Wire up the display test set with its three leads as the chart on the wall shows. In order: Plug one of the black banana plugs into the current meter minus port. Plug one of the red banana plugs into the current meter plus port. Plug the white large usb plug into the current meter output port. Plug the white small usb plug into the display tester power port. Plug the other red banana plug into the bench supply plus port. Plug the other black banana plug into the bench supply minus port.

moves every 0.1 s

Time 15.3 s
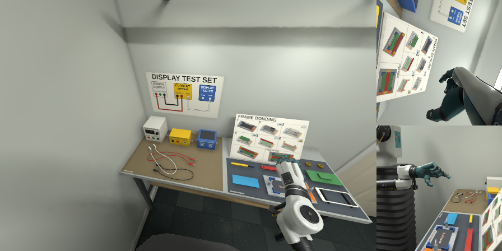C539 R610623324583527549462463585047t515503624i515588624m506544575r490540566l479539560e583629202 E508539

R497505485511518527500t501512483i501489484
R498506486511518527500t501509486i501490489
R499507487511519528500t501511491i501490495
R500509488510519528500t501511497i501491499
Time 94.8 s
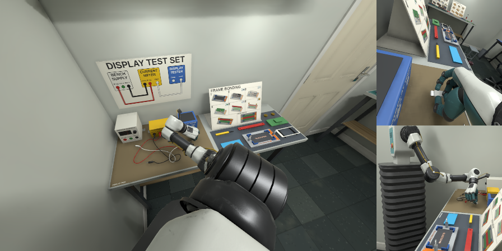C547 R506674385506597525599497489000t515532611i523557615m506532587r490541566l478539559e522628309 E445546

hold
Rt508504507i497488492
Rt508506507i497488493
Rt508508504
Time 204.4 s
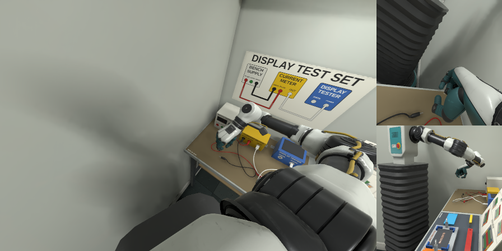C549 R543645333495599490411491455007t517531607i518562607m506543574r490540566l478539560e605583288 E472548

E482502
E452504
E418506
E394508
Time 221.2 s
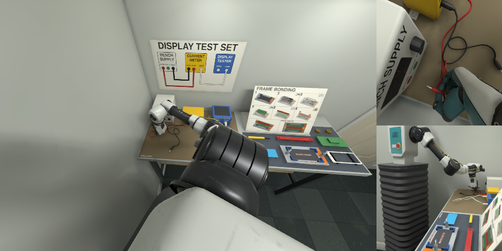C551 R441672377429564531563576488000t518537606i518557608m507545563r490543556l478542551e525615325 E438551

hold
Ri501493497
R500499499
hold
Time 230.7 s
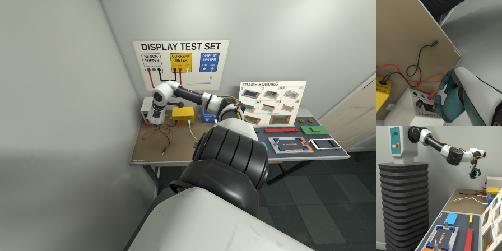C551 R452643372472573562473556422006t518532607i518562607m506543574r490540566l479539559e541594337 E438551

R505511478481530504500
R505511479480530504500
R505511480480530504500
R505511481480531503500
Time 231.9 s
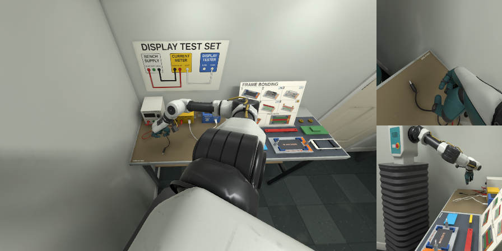C551 R459659350503600501401504485006t518532607i518562607m506543574r490540566l479539559e553590333 E438551

R506516486481529504500
R506517487483528504500
R505519489487522503500
R503518490491514501500
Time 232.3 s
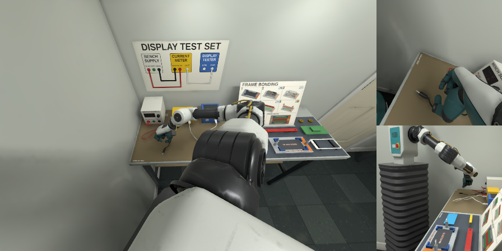C551 R462665344495598479402500520006t518532607i518562607m506543574r490540566l479539559e557591330 E438551

R501512494495507501500
hold
R499500499
hold
hold
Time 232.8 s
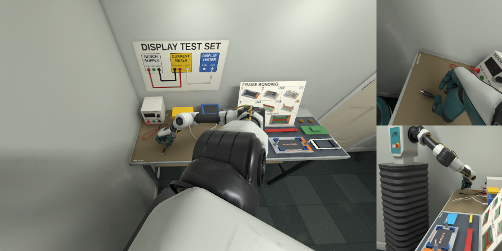C551 R462669343493596475403500526006t518532607i518562607m506543574r490540566l479539559e558595327 E438551

hold
hold
hold
R498499499
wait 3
R498506495501499499500
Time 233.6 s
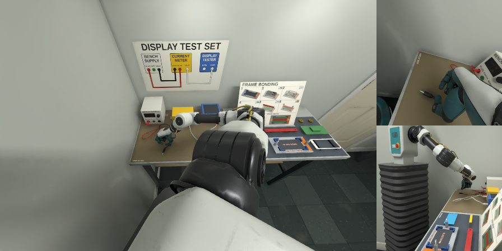C551 R462669343493596475403500526006t518532607i518562607m506543574r490540566l479539559e558595327 E438551

R497513491
R496520489
R497521491
R498520495
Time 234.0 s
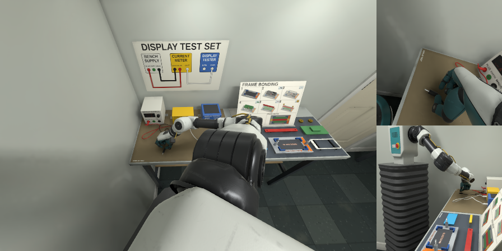C551 R461675340494597475403500525006t518532607i518562607m506543574r490540566l479539559e556603322 E438551

R499517498
R499510499
R499504499
hold
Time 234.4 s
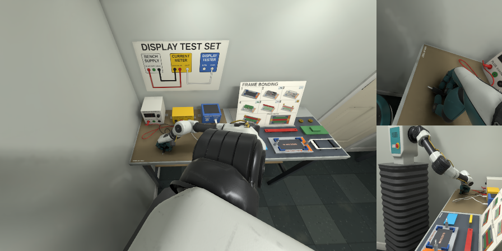C551 R461680340494597475403500525005t518532606i518562607m506543574r490540566l479539559e555608319 E438551

hold
Rt500505500i500495500
hold
hold
Rt500499499i500499499
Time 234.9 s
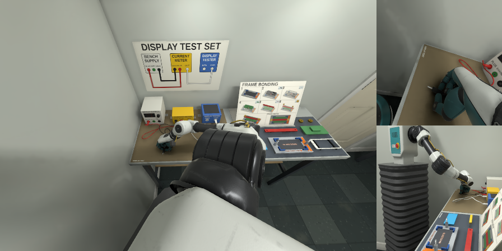C551 R461680340494597475403500525001t518535607i518559608m506543574r490540566l479539559e555608319 E438551

Rt500502497i501496497m500500498r500500498l500501499
Rt501506496i502492496m500500497r500500497l501500497
Rt501508496m500500497r500500497l501501497
Rt501507498m500500497r500500497
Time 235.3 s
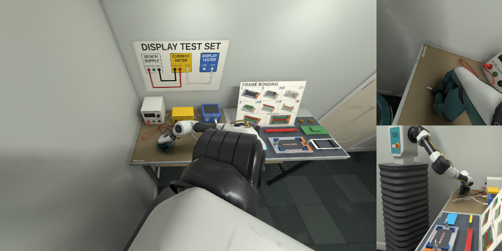C551 R461680340494597475403500525000t518535605i519557607m506543572r490540564l479539557e555608318 E438551

R499499499t501504499i500497499m500500497r500500497l501500498
R499500499t500503499m500500497r500500497l500500498
Rm500500497r500500497l500500498
Rm500500497r500500497l500500498
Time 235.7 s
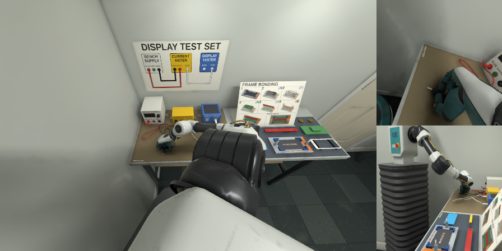C551 R461680340494597475403500525000t518535605i519557607m506543568r490540560l479540554e555608318 E438551

Rt501505498m500500497l500501498
Rt501506498i501495498m500500497r500501498l500501498
Rt501507497i501494497m500501498
Ri501493497m500501498r500501499l500501499
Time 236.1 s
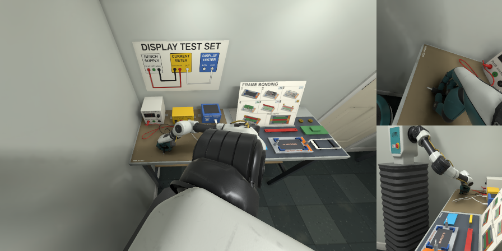C551 R461680340494597475403500525000t518536605i519557607m506544564r490541558l479541552e555608318 E438551

Rt501508496i501493496m500501499r499501499
R499498500t501510495i501491495
R498493503503496499500t502513493i502488493r500501499
R498488507506491499500t502514493r500502499
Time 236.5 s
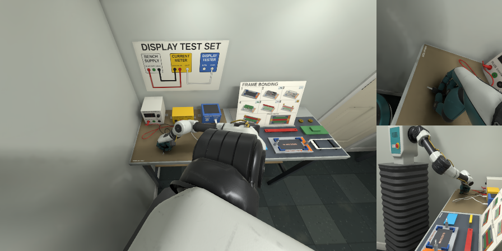C551 R461679340495597477403500522000t518536605i520557607m506545563r490542557l478541551e555607319 E438551

R497486510512483498500t502510496i502491496
R497488511516477497500t501506498i500494498m500501499l500501499
R497489513519472497500
R497491514520471496500
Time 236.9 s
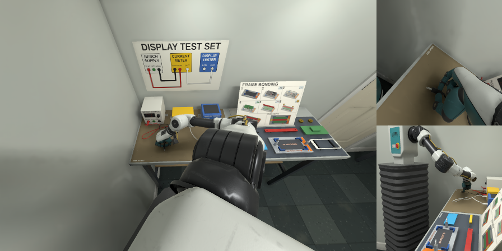C551 R461676346502600497400502493000t518536606i519557608m506546562r490543556l478542551e553605323 E438551

R497492515520470496500
R497494515520470496500
R497494516519470496500
R496495516519470496500
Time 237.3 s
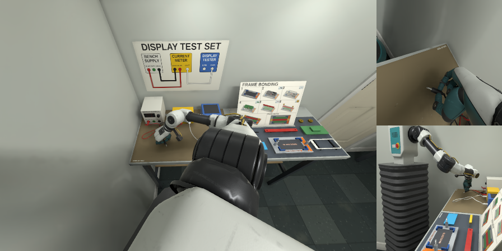C551 R460674353503597524411513457001t518536606i519557608m506546562r490543556l478542551e549605325 E438551

R495495516519470496500
R496496515518470495500
R496496515518470495500
R495496515517469495500
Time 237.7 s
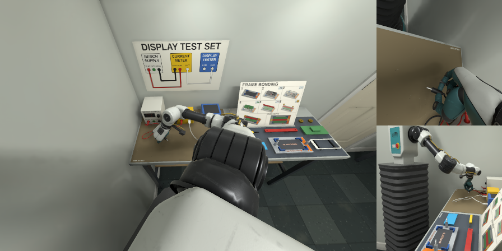C551 R458672360494589545434531431001t518536606i519557608m506546562r490543556l478542551e544607326 E438551

R494497514517468494500
R494497514516468493500
R494498512516469493500
R494497512515469494500
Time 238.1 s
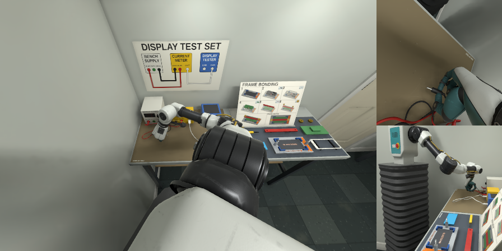C551 R455671366479579558469550420001t518536606i519557608m506546562r490543556l478542551e539609326 E438551

R494497511515468493500
R494497510514468492500
R493498508513468492500
R493498507513468491500
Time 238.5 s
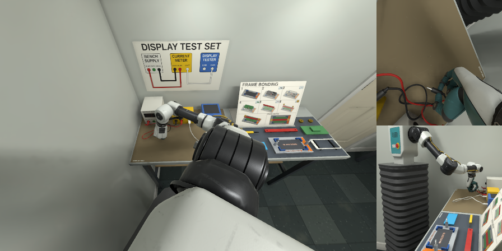C551 R452671370462571559507566425001t518536606i519557608m506546562r490543556l478542551e535611326 E438551

R492498506512467491500
R492498505511467490500
R493498504510467490500t502508496i500493496
R493498502510467489500t502507497i500494497
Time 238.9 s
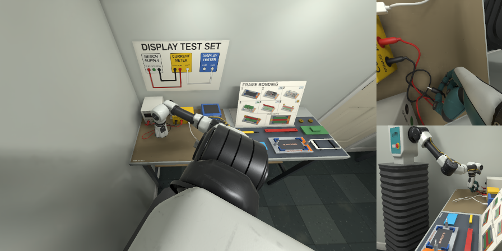C551 R449670371447569549544572446001t518536606i518557608m506546562r490543556l478542551e530613326 E438551

R493499501509467488500
R493499500508467488500t501507496i501494496
R494499500507468488500t501509495i501492495
R494500499506470488500t501508496i501493496
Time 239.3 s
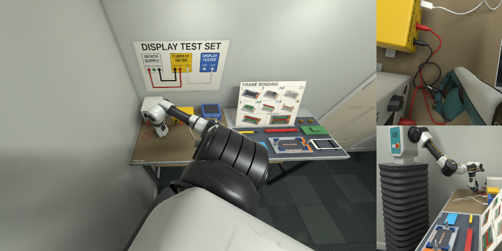C551 R447671371440574532571567478000t519536606i519557607m506546562r490543556l478542551e526615325 E438551

R495502501505477490500t501509496i501492496
R495504502503484493500t501508496i501493497
R497503503501492496500t501506497i501494497
hold
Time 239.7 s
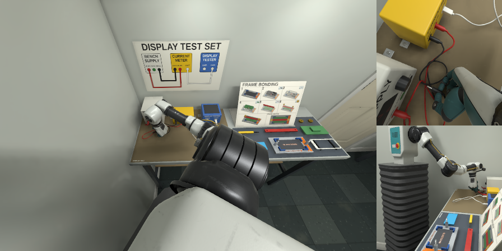C551 R445673372441578523579561495000t519536606i518557608m506546562r490543556l478542551e522616324 E438551

R500499499
R500498498501500500500
hold
R500498499
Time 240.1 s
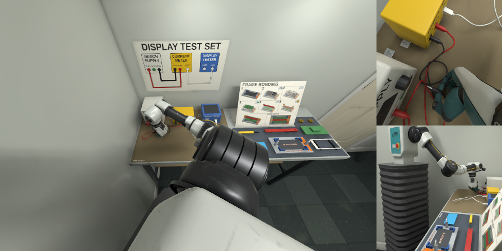C551 R445673372442578523579561495001t519536606i518557608m506546562r490543556l478542551e521617324 E438551

R501499503501498500500
R502499511503495500500
R502499518505494500500
R501498521505494500500
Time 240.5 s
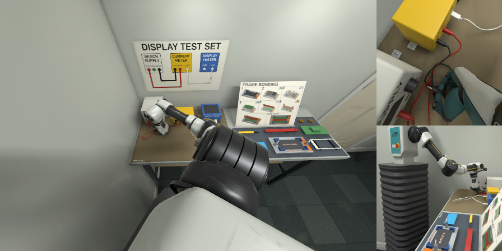C551 R446673376440577523579561502001t519536606i518557608m506546562r490543556l478542551e522616325 E438551

R500498519503496500500
R500498515
R500498510
R500498507501500500500
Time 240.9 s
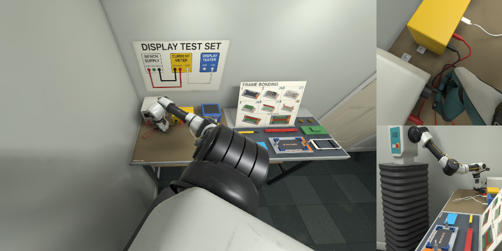C551 R446673382440577522579561505001t519536606i518557608m506546562r490543556l478542551e520614326 E438551

R500498504
R500498503
R500498503t500507496
Rt501509496i502492496
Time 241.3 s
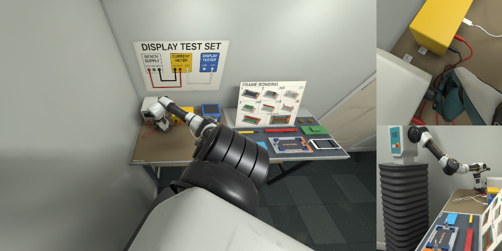C551 R446673383440576523579561505000t518536606i518557608m506546562r490543556l478542551e520614327 E438551

Rt502510495i502490495
Rt502512494i502489494
Rt502513493i502488493
Rt502514492i503487492
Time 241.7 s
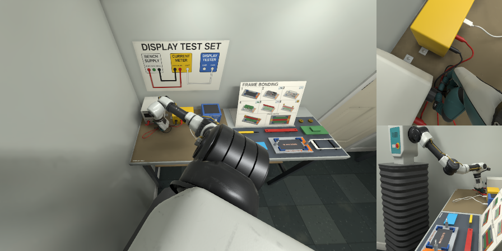C551 R446673384440576523579561505000t518536606i519557607m506546562r490543556l478542551e520614327 E438551

R499498501
R499499504t502515492i503486492
R499498507
R499498508
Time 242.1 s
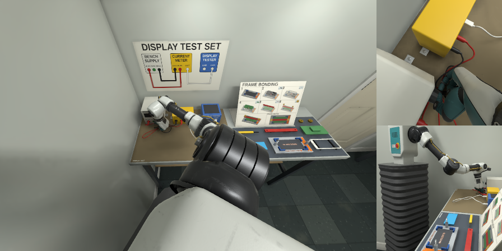C551 R446673385440576523579561505000t517537606i519557608m506546562r490543556l478542551e519614328 E438551

R498497509
R497497509
R497497510
R497497510
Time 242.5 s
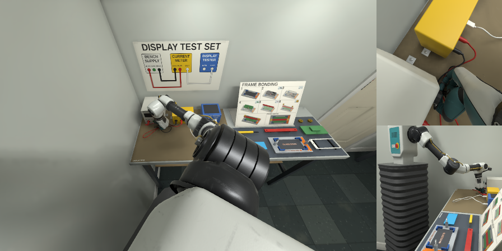C551 R445673387440577522579561505000t516537605i518557608m506546562r490543556l478542551e517613329 E438551

R497497511
R497497511
hold
hold
R498498504
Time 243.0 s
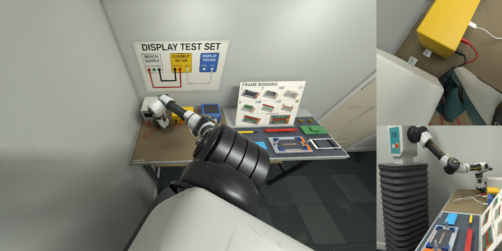C551 R445672388440577523579561505000t516537605i518557608m506546562r490543556l478542551e516613330 E438551

R499498500
R499498497
R499498495
hold
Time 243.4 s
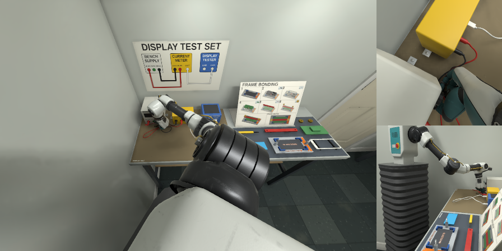C551 R446672386440576523579561505000t517537606i518557608m506546562r490543556l478542551e518613328 E438551

hold
Rt501511495i502489494
Rt501506497i502493496r500500499
R500498497t501507497i502492496
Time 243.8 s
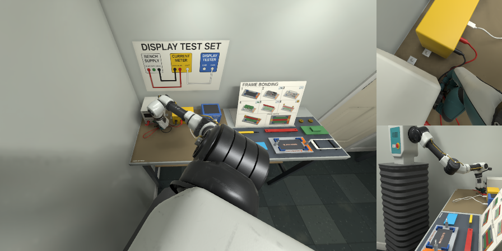C551 R445672386440576523579561505000t518537606i518557608m506546562r490543556l478542550e518613328 E438551

Rt501509495i502490495
Rt501511495i502489494
R499498498t500508496i501492495m500499501r500500501l501499501
R499498499t499497501i498502499m500499505r500499502l501498503
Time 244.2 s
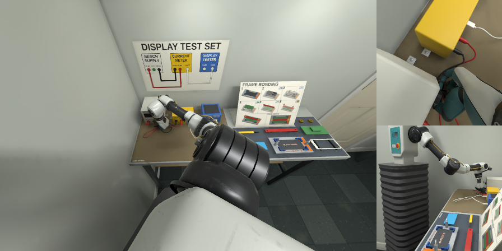C551 R446672385440577523579561505000t519537606i522558609m506545562r490543556l478542551e518613328 E438551

Rt496483503i495515501m500499507r500498506l501498506
R500498501t496480503i497521501m500498509r500498509
R503494499t498482501i497519501m500499508l500499503
R509487496i498509500m500500505l500500502
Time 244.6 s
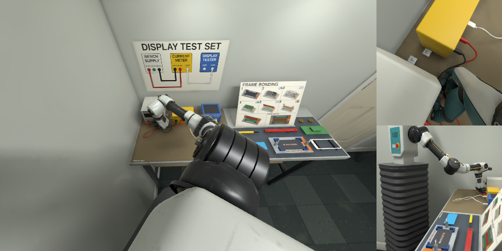C551 R445672386440576523579561505027t515518609i517577609m506543572r490540564l479540556e518613328 E438551

R512479489t501497499r500500502l500500502
R511471484l500500502
R505467479
R499464477
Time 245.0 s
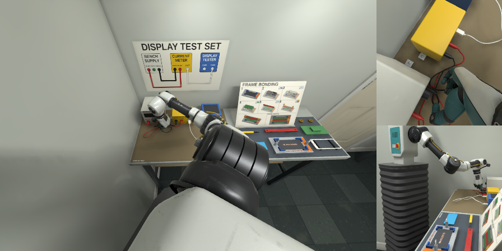C551 R449663381440576523579561506032t516515608i515580609m506544574r490540566l478540559e526610330 E438551

R495465476l500499501
R493465476
R493467477
R494469479l501500500
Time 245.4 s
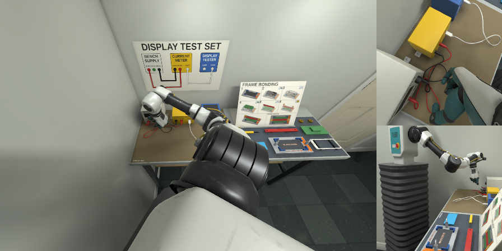C551 R447650373440576523579561506032t516515608i515580609m506544574r490540566l478539559e528607332 E438551

R496477484
R498486491
hold
hold
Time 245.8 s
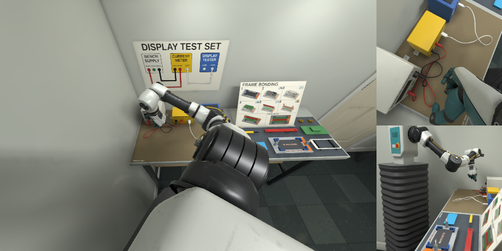C551 R446644369440576523579561505032t516515608i515580609m506544574r490540566l479539559e527606333 E438551

hold
R499499499
hold
hold
hold
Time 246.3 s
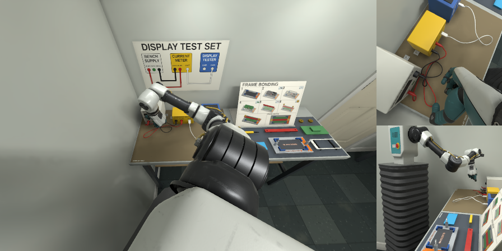C551 R446645369440576523579561505032t516515608i515580609m506544574r490540566l479539559e527607332 E438551

hold
hold
hold
hold
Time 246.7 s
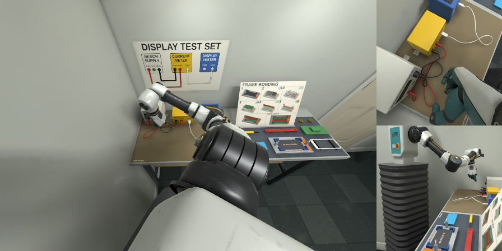C551 R446645369440576523579561505032t516515608i515580609m506544574r490540566l479539559e527607332 E438551

hold
